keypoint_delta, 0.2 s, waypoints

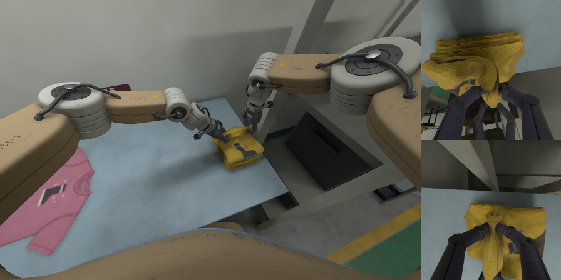R 173 483 446, 5 98 17, 35 15 -92, 4, tips 0 -7 145, 0 14 144. L 72 486 402, 53 78 32, -35 -15 93, 5, tips 0 15 144, 0 -7 143. Base. Head 0 52. Camera 617, 0 79 61, 100 0 0

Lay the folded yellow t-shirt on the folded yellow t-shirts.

R495519516500500499497500507t500521487i500470484 L494519517502500498498498507t500478489i500528483 B501499500
